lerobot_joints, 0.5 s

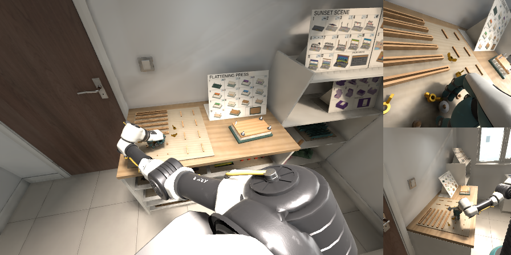R joints 42 -10 36 -45 -83 99, 580 -234 26, 0 0 -100, 9 -100 0, 37, tips 15 21 124, 23 73 125, 6 73 125, -10 40 66, -22 39 60. Torso joints 424. Base. Head -40 46. Camera 57 -54 707, 53 -44 -72, -64 -77 0
{"j1.pos": 42.4, "j2.pos": -9.7, "j3.pos": 36.1, "j4.pos": -44.7, "j5.pos": -82.7, "j6.pos": 99.0, "grip.pos": 38, "thumb_x.pos": 15.1, "thumb_y.pos": 21.1, "thumb_z.pos": 124.4, "index_x.pos": 23.5, "index_y.pos": 73.0, "index_z.pos": 124.9, "middle_x.pos": 6.0, "middle_y.pos": 72.8, "middle_z.pos": 125.2, "ring_x.pos": -10.2, "ring_y.pos": 40.2, "ring_z.pos": 65.7, "little_x.pos": -21.7, "little_y.pos": 38.6, "little_z.pos": 59.6, "t1.pos": 423.8, "forward.pos": 0.0, "left.pos": 0.0, "turn_left.pos": 0.0, "pan.pos": -40.0, "tilt.pos": 46.1}

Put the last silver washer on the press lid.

{"j1.pos": 42.5, "j2.pos": -9.6, "j3.pos": 35.5, "j4.pos": -44.7, "j5.pos": -82.2, "j6.pos": 99.4, "grip.pos": 28, "thumb_x.pos": 15.1, "thumb_y.pos": 26.1, "thumb_z.pos": 124.4, "index_x.pos": 23.5, "index_y.pos": 69.0, "index_z.pos": 124.9, "middle_x.pos": 6.0, "middle_y.pos": 67.8, "middle_z.pos": 125.2, "ring_x.pos": -10.3, "ring_y.pos": 40.2, "ring_z.pos": 65.7, "little_x.pos": -21.4, "little_y.pos": 38.6, "little_z.pos": 59.6, "t1.pos": 423.8, "forward.pos": 0.0, "left.pos": 0.2, "turn_left.pos": 0.0, "pan.pos": -40.0, "tilt.pos": 46.1}
